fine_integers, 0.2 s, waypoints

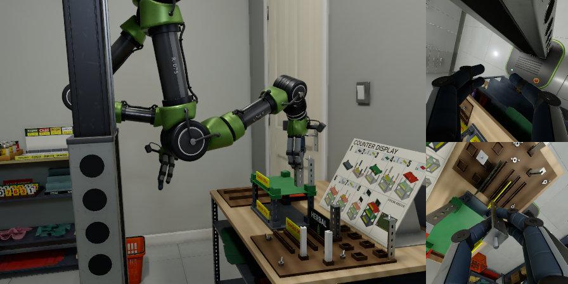R 480 -84 241, -2 -3 -100, -69 -73 3, 0, tips 0 -4 144, 12 6 146, -12 7 146. L 76 130 164, -21 -64 -74, -24 77 -59, 40, tips 0 29 146, 12 -28 146, -12 -28 147. Base. Camera 19 -1122 474, 18 97 -14, 98 -19 -3
47959,-8370,24145,28918,-11512,-72,0,0,-416,14444,1152,645,14625,-1152,675,14591,7571,13035,16450,2246,-26811,9569,4032,0,2934,14563,1152,-2836,14649,-1151,-2780,14657,0,0,0

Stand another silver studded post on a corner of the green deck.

44445,-1889,25510,29013,-11992,-17,0,0,643,13864,1151,-206,14200,-1152,-138,14256,7574,13028,16453,2250,-26818,9566,4032,0,2990,14592,1151,-2817,14649,-1151,-2788,14651,-3,-7,0
